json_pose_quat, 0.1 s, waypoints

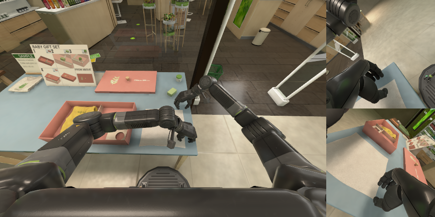R 505 -126 54, 1 1 -100, 4 100 1, 32, tips 15 23 124, 21 70 125, 4 70 125, -12 71 122, -28 73 109. L 288 -117 52, 0 1 -100, 4 100 1, 32, tips 15 -23 124, 21 -70 125, 4 -71 125, -12 -71 122, -28 -73 109. Base. Head 0 52. Camera 75 -1 615, 60 0 -80, 0 -100 0
{"right": {"position": [0.505, -0.126, 0.054], "rotation": [0.002, 0.021, 1.000, 0.003], "gripper": 0.032, "thumb": [0.015, 0.023, 0.124], "index": [0.021, 0.070, 0.125], "middle": [0.004, 0.070, 0.125], "ring": [-0.012, 0.071, 0.122], "little": [-0.028, 0.073, 0.109]}, "left": {"position": [0.288, -0.117, 0.052], "rotation": [0.002, -0.019, -1.000, -0.004], "gripper": 0.032, "thumb": [0.015, -0.023, 0.124], "index": [0.021, -0.070, 0.125], "middle": [0.004, -0.071, 0.125], "ring": [-0.012, -0.071, 0.122], "little": [-0.028, -0.073, 0.109]}, "base": [0.000, 0.000, 0.000], "head": [-0.002, 0.909]}

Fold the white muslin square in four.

{"right": {"position": [0.504, -0.124, 0.042], "rotation": [0.003, 0.026, 1.000, 0.003], "index": [0.021, 0.071, 0.125], "middle": [0.004, 0.070, 0.124], "little": [-0.027, 0.073, 0.109]}, "left": {"position": [0.283, -0.115, 0.040], "rotation": [0.001, -0.017, -1.000, -0.004], "index": [0.021, -0.071, 0.125]}, "base": [0.000, -0.001, 0.000], "head": [0.002, 0.907]}
